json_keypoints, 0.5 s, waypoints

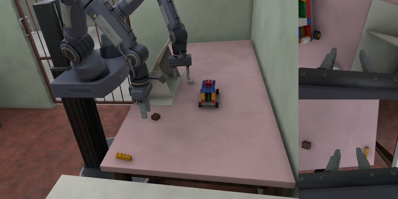R 381 -381 911, 0 0 -100, 0 -100 0, 36. L 453 58 836, 0 0 -100, -99 -10 0, 53. Base. Camera 650 -1120 1417, -27 82 -50, 96 24 -14
{"right": {"points": [381.5, -381.5, 1031.4, 381.5, -353.1, 911.4, 381.5, -409.6, 911.3]}, "left": {"points": [452.9, 57.7, 956.3, 416.8, 54.0, 836.3, 489.5, 61.5, 836.4]}, "base": [0.0, 0.0, 0.000]}

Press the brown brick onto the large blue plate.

{"right": {"points": [331.2, -422.8, 973.2, 334.3, -394.6, 853.2, 329.4, -450.9, 853.2]}, "left": {"points": [454.4, 7.8, 1019.5, 418.5, 2.3, 899.4, 490.8, 13.4, 899.6]}, "base": [0.1, 0.1, -0.001]}
